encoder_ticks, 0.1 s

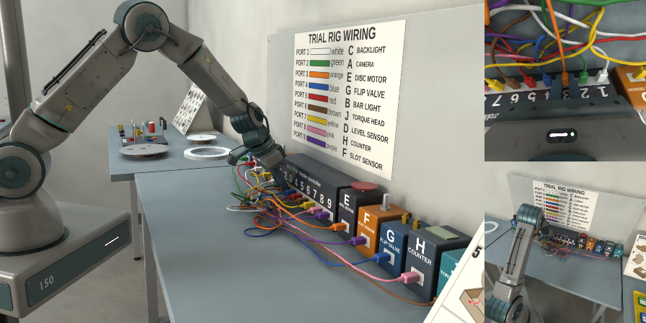R joints -37 38 16 98 -42 21 46, 497 466 893, 38 31 -87, -61 79 1, 12. Torso joints 474. Base. Camera 768 -618 1237, -33 91 -24, 94 34 0
1628,2476,2229,3165,1572,2283,2571,12,474,0,0,2048

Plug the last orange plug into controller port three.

1630,2492,2231,3140,1571,2286,2565,0,474,0,0,2048
